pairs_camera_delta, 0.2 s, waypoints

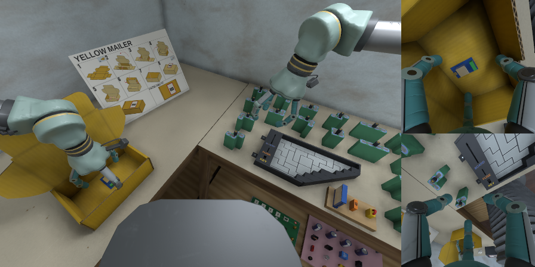R 207 -57 515, -20 65 73, -18 71 -68, 67, tips 0 -42 146, 36 21 147, -36 21 146. L -291 133 514, 0 66 75, 83 41 -37, 109, tips 0 64 146, 54 -31 147, -53 -31 147. Base. Head 0 48. Camera 516, 0 -67 -75

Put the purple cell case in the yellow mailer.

R: position x=+0 y=+0 z=+0 rotation rx=+0.0 ry=-0.1 rz=+0.1 grip=+1 thumb thumb_x=+0 thumb_y=+0 thumb_z=+0 index index_x=+1 index_y=+1 index_z=+0 middle middle_x=+0 middle_y=+0 middle_z=+0 | L: position x=+0 y=-40 z=-47 rotation rx=-0.1 ry=-1.0 rz=-1.1 grip=-1 thumb thumb_x=+0 thumb_y=-1 thumb_z=+0 index index_x=+0 index_y=-1 index_z=+0 middle middle_x=+0 middle_y=+0 middle_z=+0 | base forward=+0 left=+0 turn_left=+0.0 | head pan=-0.1 tilt=+0.0
